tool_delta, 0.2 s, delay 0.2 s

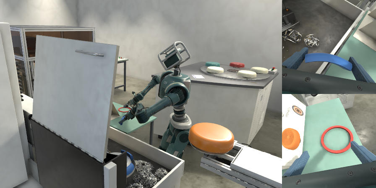R -108 852 2158, -59 64 50, 65 -1 76, 110. L -139 818 1719, -73 66 19, 23 -3 97, 107. Base. Camera 1747, 1 32 95, 100 -3 0

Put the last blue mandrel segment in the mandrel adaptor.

R500500500500500500500 L503402472492513505490 B500500500
